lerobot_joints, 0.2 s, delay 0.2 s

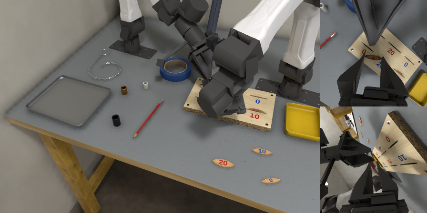R joints 78 -5 145 -22 101 -70, 213 74 94, 37 80 -47, -41 -31 -86, 16. L joints 23 14 109 73 65 55, 240 112 82, -39 -30 -87, -59 81 -1, 46. Camera 793 268 568, -61 -38 -70, -49 87 -5
{"right_j1.pos": 78.3, "right_j2.pos": -5.0, "right_j3.pos": 145.3, "right_j4.pos": -21.8, "right_j5.pos": 101.4, "right_j6.pos": -70.0, "right_grip.pos": 22, "left_j1.pos": 22.5, "left_j2.pos": 13.9, "left_j3.pos": 108.7, "left_j4.pos": 73.5, "left_j5.pos": 64.9, "left_j6.pos": 54.8, "left_grip.pos": 61}

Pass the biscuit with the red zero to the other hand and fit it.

{"right_j1.pos": 77.9, "right_j2.pos": -3.2, "right_j3.pos": 144.4, "right_j4.pos": -22.6, "right_j5.pos": 101.1, "right_j6.pos": -70.1, "right_grip.pos": 22, "left_j1.pos": 22.5, "left_j2.pos": 14.2, "left_j3.pos": 109.3, "left_j4.pos": 73.5, "left_j5.pos": 63.7, "left_j6.pos": 54.8, "left_grip.pos": 48}
